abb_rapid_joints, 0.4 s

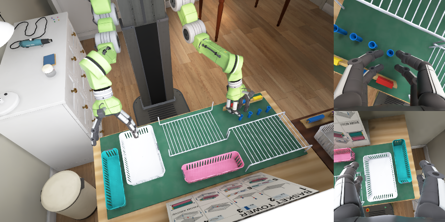R joints 7 -18 83 53 33 -104 123, 613 -264 255, 52 -6 -85, -12 -99 0, 126, tips 18 -74 147, 18 74 147, -18 74 147, -18 -74 147. L joints 10 -19 55 64 22 -92 130, 543 301 63, 35 15 -92, 38 -92 0, 25, tips 18 20 146, 18 -20 147, -18 -20 147, -18 20 147. Torso joints 710. Base. Camera 1013 -140 870, -58 11 -80, 28 96 -8
T_ROB_R: MoveAbsJ [7.2,-18.0,82.9,53.2,32.9,-104.1,122.7], vmax, fine, tool0;
T_ROB_R: g_MoveTo 126.1;
T_ROB_R: Set_thumb [18.4,-73.9,146.7];
T_ROB_R: Set_index [18.4,73.7,146.7];
T_ROB_R: Set_middle [-18.4,73.8,146.7];
T_ROB_R: Set_ring [-18.4,-73.7,146.7];
T_ROB_L: MoveAbsJ [10.1,-19.3,54.8,63.9,22.5,-92.1,129.9], vmax, fine, tool0;
T_ROB_L: g_MoveTo 24.6;
T_ROB_L: Set_thumb [18.4,20.4,146.3];
T_ROB_L: Set_index [18.4,-20.2,146.5];
T_ROB_L: Set_middle [-18.4,-20.2,146.5];
T_ROB_L: Set_ring [-18.4,20.2,146.5];
Set_torso [710.5];
Set_base [0.0,0.0,0.0];

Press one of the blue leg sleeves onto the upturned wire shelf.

T_ROB_R: Set_thumb [18.4,-73.8,146.7];
T_ROB_R: Set_index [18.4,73.6,146.7];
T_ROB_R: Set_middle [-18.4,73.6,146.7];
T_ROB_R: Set_ring [-18.4,-73.6,146.7];
T_ROB_L: MoveAbsJ [10.0,-18.1,52.5,62.2,21.4,-88.8,129.4], vmax, fine, tool0;
T_ROB_L: g_MoveTo 24.9;
T_ROB_L: Set_thumb [18.4,20.1,146.1];
T_ROB_L: Set_index [18.4,-20.6,146.6];
T_ROB_L: Set_middle [-18.4,-20.6,146.6];
T_ROB_L: Set_ring [-18.4,20.5,146.6];
Set_base [-0.1,-0.1,0.0];
